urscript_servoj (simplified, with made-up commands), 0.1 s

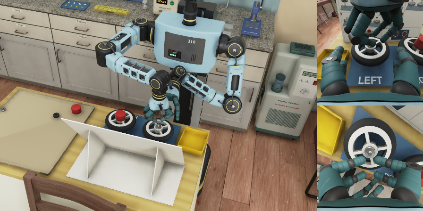R joints 89 20 -88 95 -91 92 -45, 444 -16 107, -1 -1 -100, 49 -87 0, 15, tips 18 -16 109, 19 15 109, -19 15 109, -19 -15 109. L joints 17 14 -77 130 -47 -97 153, 388 -4 108, 93 -1 -37, -1 -100 0, 112, tips 19 66 131, 19 -66 131, -19 -66 131, -19 66 131. Torso joints 691. Base. Camera 1495 290 1112, -73 -21 -64, -31 95 4
right: servoj([1.5451, 0.3414, -1.5439, 1.6514, -1.5899, 1.5984, -0.7768])
right: rq_move(222)
right: set_thumb([0.018, -0.016, 0.109])
right: set_index([0.019, 0.015, 0.109])
right: set_middle([-0.019, 0.015, 0.109])
right: set_ring([-0.019, -0.015, 0.109])
left: servoj([0.2990, 0.2503, -1.3402, 2.2644, -0.8187, -1.6992, 2.6693])
left: rq_move(0)
left: set_thumb([0.019, 0.066, 0.131])
left: set_index([0.019, -0.066, 0.131])
left: set_middle([-0.019, -0.066, 0.131])
left: set_ring([-0.019, 0.066, 0.131])
set_torso([0.691])
set_base([0.000, 0.000, 0.0000])

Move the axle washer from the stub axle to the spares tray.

right: servoj([1.5367, 0.3417, -1.5492, 1.6541, -1.6003, 1.5863, -0.7751])
right: rq_move(221)
right: set_thumb([0.018, -0.016, 0.110])
right: set_index([0.019, 0.016, 0.109])
right: set_middle([-0.019, 0.016, 0.110])
right: set_ring([-0.019, -0.015, 0.110])
set_base([0.000, 0.000, 0.0004])
